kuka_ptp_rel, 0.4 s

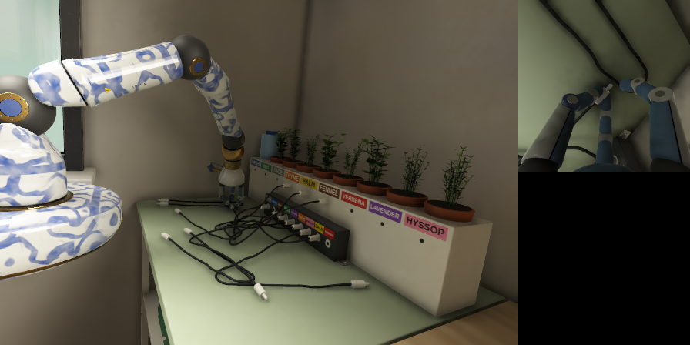R joints -2 61 35 82 -33 33 37, 593 288 22, 14 27 -95, 98 9 17, 25, tips 0 -10 150, 31 18 147, -11 11 152. Torso joints 510. Base. Camera 214 -677 321, 44 88 -17, 90 -43 8

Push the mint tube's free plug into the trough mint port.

PTP_REL {A1 0.15, A2 -0.54, A3 0.23, A4 0.19, A5 0.22, A6 0.36, A7 -0.05}
GRIP(30.8)
SET_thumb({thumb_x 0.0, thumb_y -7.6, thumb_z 2.3})
SET_index({index_x 3.0, index_y 2.2, index_z 0.1})
SET_middle({middle_x -8.3, middle_y 7.9, middle_z 3.3})
